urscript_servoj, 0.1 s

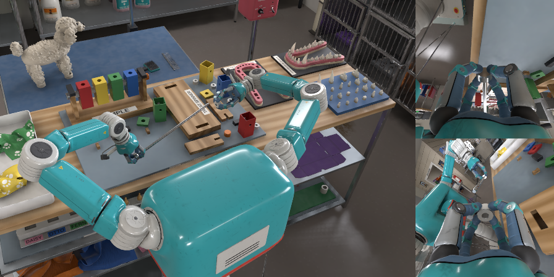R joints 73 86 -83 84 4 79 -104, 452 -315 197, -7 98 -17, 1 -17 -98, 20, tips 0 -16 123, 17 0 122, 0 18 123, -16 0 122. L joints 108 56 -94 112 -67 53 120, 420 77 127, 4 -37 -93, 66 71 -25, 16, tips 0 14 122, 14 0 122, 0 -15 122, -14 0 122. Torso joints 397. Base. Camera -590 514 1256, 58 -44 -69, -56 -83 6
servoj([1.2762, 1.4923, -1.4448, 1.4657, 0.0620, 1.3843, -1.8124]) # right
rq_move(215) # right
set_thumb([0.000, -0.016, 0.123]) # right
set_index([0.017, 0.000, 0.122]) # right
set_middle([0.000, 0.018, 0.123]) # right
set_ring([-0.016, 0.000, 0.122]) # right
servoj([1.8802, 0.9756, -1.6348, 1.9553, -1.1618, 0.9312, 2.0918]) # left
rq_move(223) # left
set_thumb([0.000, 0.014, 0.122]) # left
set_index([0.014, 0.000, 0.122]) # left
set_middle([0.000, -0.015, 0.122]) # left
set_ring([-0.014, 0.000, 0.122]) # left
set_torso([0.397])
set_base([0.000, 0.000, 0.0000])

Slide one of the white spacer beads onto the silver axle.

servoj([1.2625, 1.4833, -1.4435, 1.4426, 0.0632, 1.4037, -1.8332]) # right
rq_move(245) # right
set_thumb([0.001, 0.001, 0.114]) # right
set_index([-0.007, 0.000, 0.108]) # right
set_middle([0.004, -0.006, 0.109]) # right
set_ring([0.005, 0.000, 0.109]) # right
servoj([1.8957, 0.9543, -1.6404, 1.9369, -1.1525, 0.9645, 2.0979]) # left
rq_move(254) # left
set_thumb([-0.001, -0.011, 0.105]) # left
set_index([-0.022, -0.007, 0.093]) # left
set_middle([-0.001, 0.024, 0.083]) # left
set_ring([0.026, -0.004, 0.072]) # left
